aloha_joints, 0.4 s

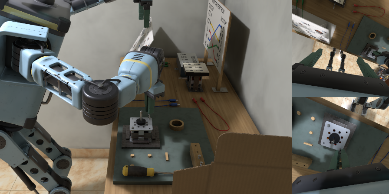R joints 101 56 -78 115 85 -94 -146, 452 -265 127, 0 1 -100, -41 91 1, 8. L joints 129 13 -71 80 -77 114 -108, 482 46 376, 0 0 -100, 0 -100 0, 110. Torso joints 436. Base. Camera 233 -1248 734, 18 86 -48, 98 -19 3
[2.254, 0.233, -1.236, 1.403, -1.352, 1.997, -1.879, 1.00, 1.762, 0.972, -1.353, 2.001, 1.478, -1.646, -2.551, 0.07, 0.436, 0.000, 0.000, 0.000]

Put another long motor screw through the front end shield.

[2.254, 0.233, -1.236, 1.403, -1.352, 1.997, -1.879, 1.00, 1.741, 0.972, -1.362, 2.001, 1.457, -1.627, -2.550, 0.00, 0.436, 0.000, 0.000, 0.000]
